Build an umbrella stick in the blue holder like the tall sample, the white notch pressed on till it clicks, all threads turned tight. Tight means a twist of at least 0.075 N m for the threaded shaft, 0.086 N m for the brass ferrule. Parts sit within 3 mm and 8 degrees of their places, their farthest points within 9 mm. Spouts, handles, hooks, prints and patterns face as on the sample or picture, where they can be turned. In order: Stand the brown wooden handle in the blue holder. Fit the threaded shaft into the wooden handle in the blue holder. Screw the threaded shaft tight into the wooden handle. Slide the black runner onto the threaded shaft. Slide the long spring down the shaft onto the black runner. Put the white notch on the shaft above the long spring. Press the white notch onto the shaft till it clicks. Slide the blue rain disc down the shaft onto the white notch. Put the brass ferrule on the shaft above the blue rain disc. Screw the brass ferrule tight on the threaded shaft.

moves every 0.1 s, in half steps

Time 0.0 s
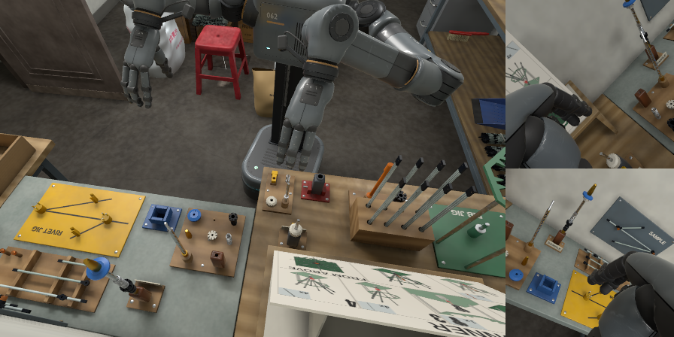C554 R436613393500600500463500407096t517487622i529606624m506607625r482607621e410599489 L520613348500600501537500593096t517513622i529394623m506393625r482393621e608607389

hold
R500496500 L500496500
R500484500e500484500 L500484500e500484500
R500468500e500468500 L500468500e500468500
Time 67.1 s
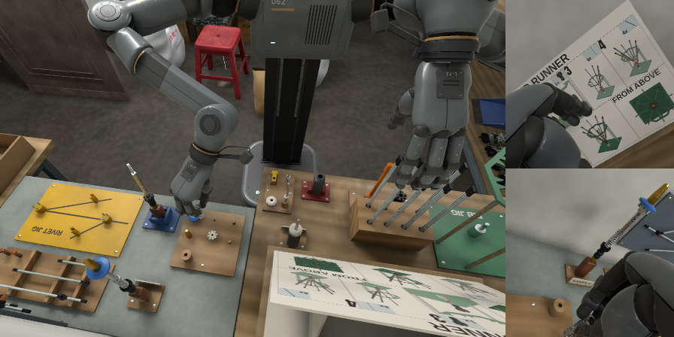C554 R461647328497600497433496426006t517533623i524556625m506557625r487541558e417583411 L558587319499600500508500600096t517513622i529394623m506393625r482393621e630581384

R426396529502526502500i500495498r500501498
R426396529502526502500
R424396529500526500500
R424396527500524500500e485446552
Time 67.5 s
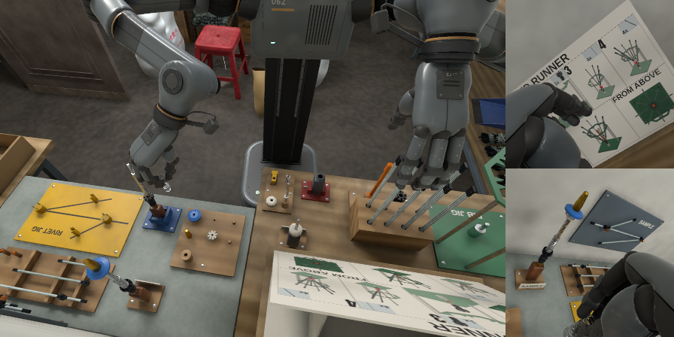C554 R445625335496600497420495440006t517534623i524556624m506557625r487542556e411572422 L558587319499600500508500600096t517513622i529394623m506393625r482393621e630581384

R424402529502524500500
R426412527502524500500
R436444523502518500500
R450474517500512502500
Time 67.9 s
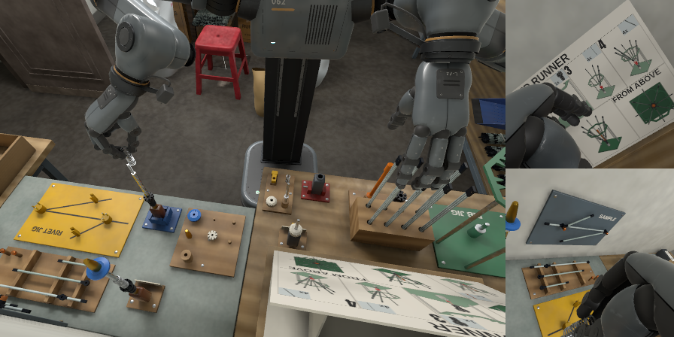C554 R430609340496600498412496453006t517534623i524556624m506557625r487542556e409563433 L558587319499600500508500600096t517513622i529394623m506393625r482393621e630581384

R472494510500506502500
hold
hold
hold
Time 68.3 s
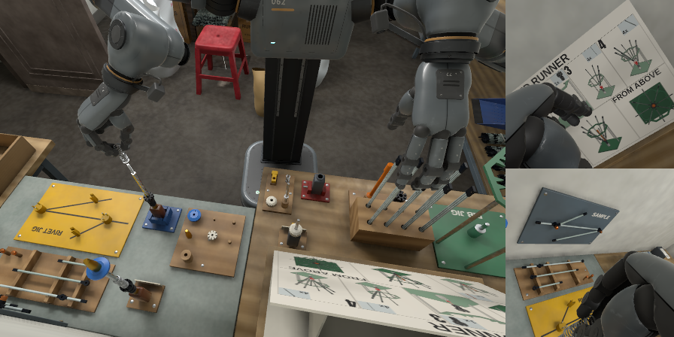C554 R428609341496600498411495455006t517534623i524556624m506557625r487542556e409563435 L558587319499600500508500600096t517513622i529394623m506393625r482393621e630581384

hold
hold
R500504500502500500500
R500508498
R500512498502500500500
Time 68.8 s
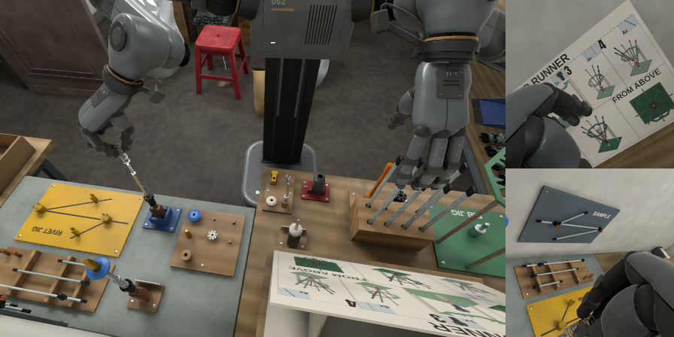C554 R428609341496600499411496455006t517534623i524556624m506557625r487542556e409563434 L558587319499600500508500600096t517513622i529394623m506393625r482393621e630581384

R500512498504500502500
R500510498
R500510498502500500500
R500510498502500500500
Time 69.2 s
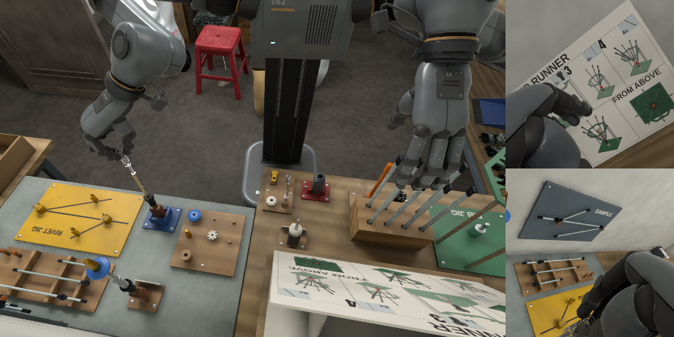C554 R428612340495600501411496455006t517534623i524556624m506557625r487542556e409564432 L558587319499600500508500600096t517513622i529394623m506393625r482393621e630581384

R500512500
R500512500
R500510500
R500510500
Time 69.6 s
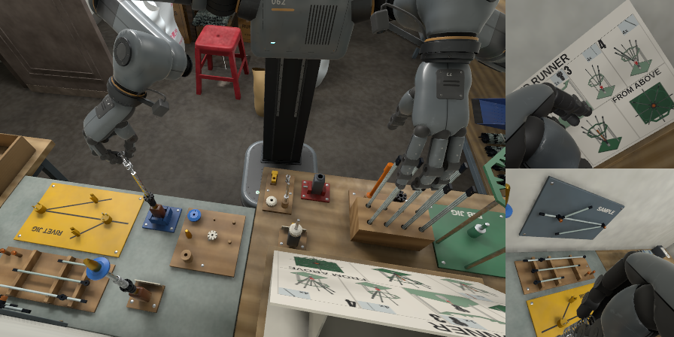C554 R427615340495600502411496455006t517534623i524556624m506557625r487542556e409565432 L558587319499600500508500600096t517513622i529394623m506393625r482393621e630581384

R500510500
R500512500
R500512502
R500510502
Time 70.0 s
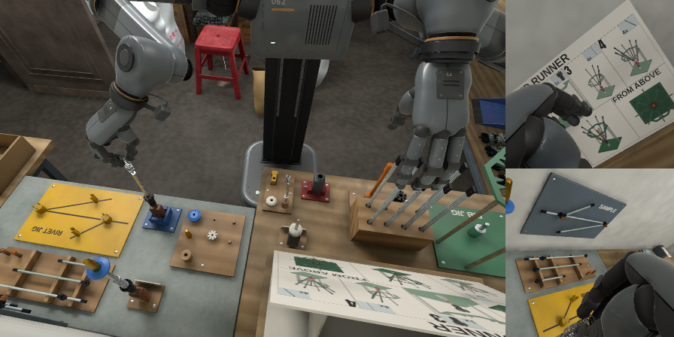C554 R428617340495600502411496454006t517534623i524556624m506557625r487542556e409565432 L558587319499600500508500600096t517513622i529394623m506393625r482393621e630581384

R500510500
R500512500
R500512500
R500510500
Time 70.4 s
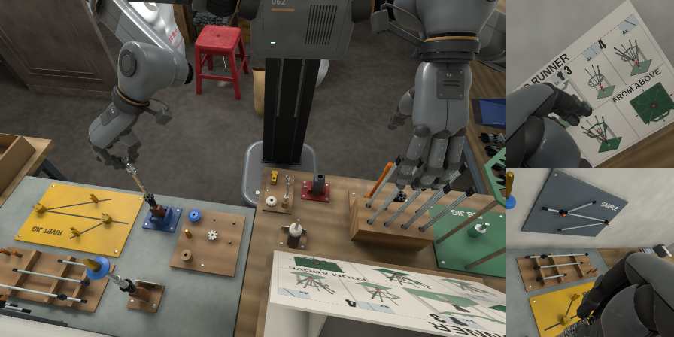C554 R427620340495600502411496455006t517534623i524556624m506557625r487542556e409566432 L558587319499600500508500600096t517513622i529394623m506393625r482393621e630581384

R500510500
R502510500
hold
hold
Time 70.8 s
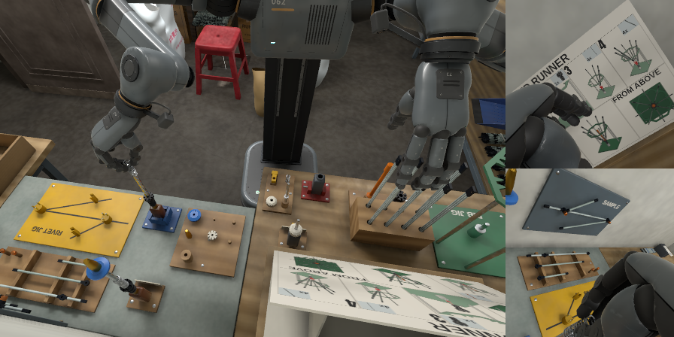C554 R428622340495600502411496454006t517534623i524556624m506557625r487542556e409567431 L558587319499600500508500600096t517513622i529394623m506393625r482393621e630581384

R500502502498500498500
R498514502488500494500
R496528504476500488500
R494540508466500484500
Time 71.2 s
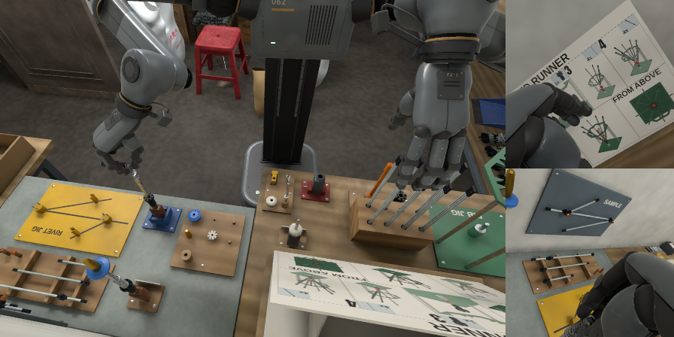C554 R428625340499600493411496455006t517534623i524556624m506557625r487542556e408566436 L558587319499600500508500600096t517513622i529394623m506393625r482393621e630581384

R494550510460498480500
R498556508462498480500t499511497i500495499m500494497r500501500
R498560506470498484500
R500564504482500490500
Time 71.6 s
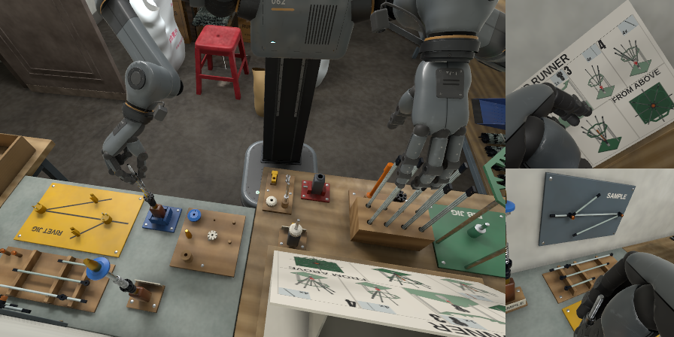C554 R427636341513594467411496455007t516533624i524556625m506557625r486543556e407565447 L558587319499600500508500600096t517513622i529394623m506393625r482393621e630581384

R500564502
R500550500
R500532500
R500514500
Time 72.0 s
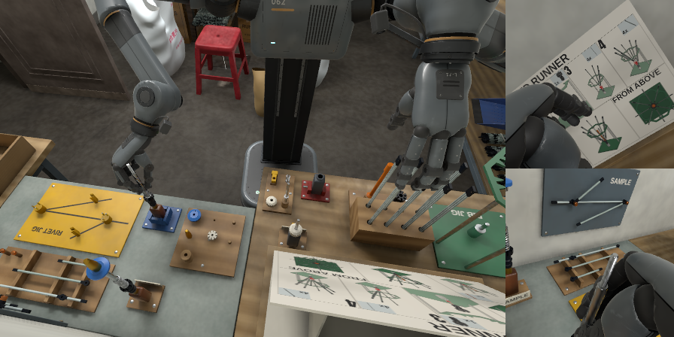C554 R427647341514592464411496455007t516533624i524556625m506557624r486543556e406569445 L558587319499600500508500600096t517513622i529394623m506393625r482393621e630581384

hold
R500504500
hold
Rt501508498i500497499m500495498
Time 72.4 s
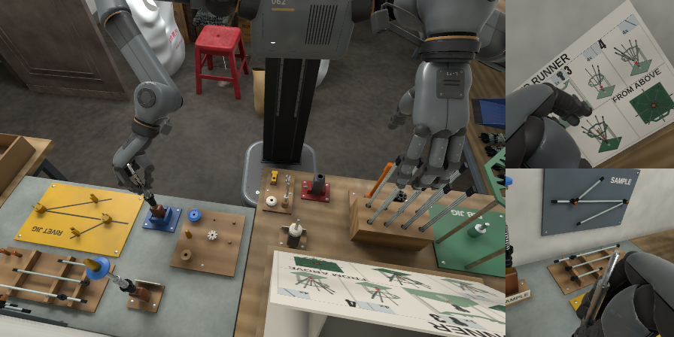C554 R427647341514592464411496455007t515533624i524556625m506557624r486543556e406570445 L558587319499600500508500600096t517513622i529394623m506393625r482393621e630581384

Rt500503499i500499499m500498499
R500504500500498500500t500499500i500501500m500501500
Rt500499500i500501500m500502500
Rt500498500i500502500m500502500
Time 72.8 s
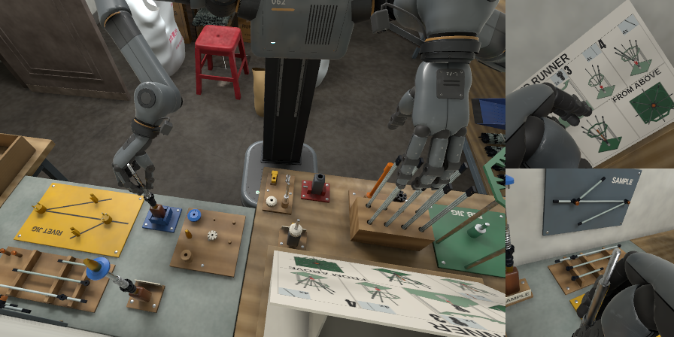C554 R427648341514592464411496454010t516531624i524557625m506558624r486543556e406570445 L558587319499600500508500600096t517513622i529394623m506393625r482393621e630581384

Rt500498500i500502500m500502500
Rt500495500i501507500m500506500r500499502
Rt501490500i501513500m500511500r500499505
R498496502t501486500i502517500m500515500r500497506
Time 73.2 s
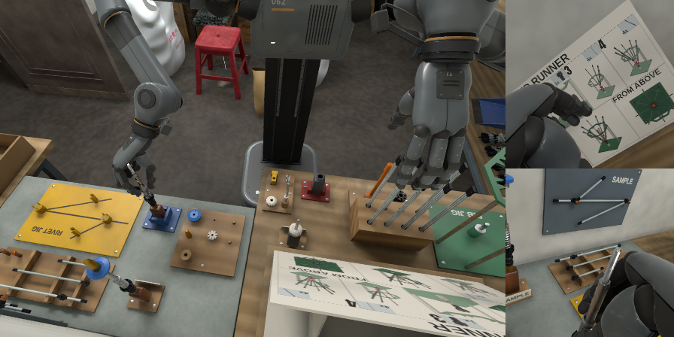C554 R427648341514592464411496454021t516526624i525564625m506564624r487542558e406570445 L558587319499600500508500600096t517513622i529394623m506393625r482393621e630581384

R494490512t501484500i502517500m500517501r500498506
R490486524t500490500r500499505
R491482542t500495500m500507500r500500504
R501488554502500500500
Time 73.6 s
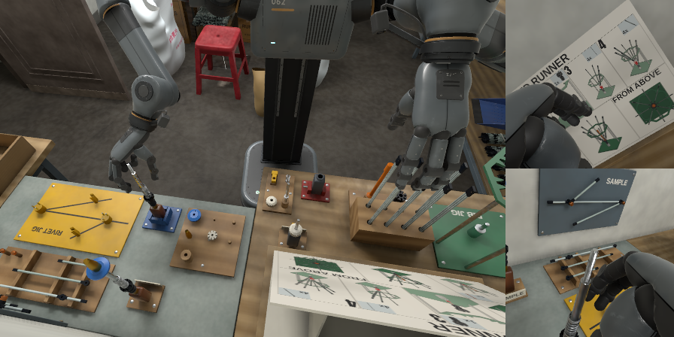C554 R425645346514592464411496454051t516512624i527580625m506581625r487540565e407565450 L558587319499600500508500600096t517513622i529394623m506393625r482393621e630581384

R533516548504500502500
R568546531506498502500
R586562499508496504500e491562434
R588562469510496506500e497582406
